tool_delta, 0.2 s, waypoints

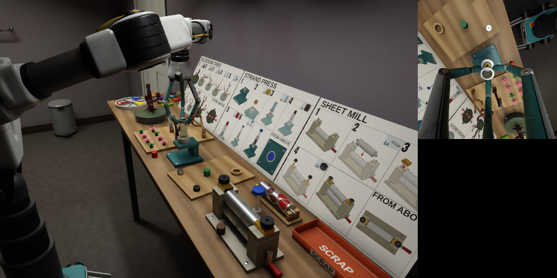R -93 376 974, 0 100 0, -87 0 49, 33, tips 0 -24 199, 20 9 199, -18 14 199. Base. Camera 533, 0 42 91, 100 0 0

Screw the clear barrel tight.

R500501500500500500509t500495500i504504500m494501500 B500500500
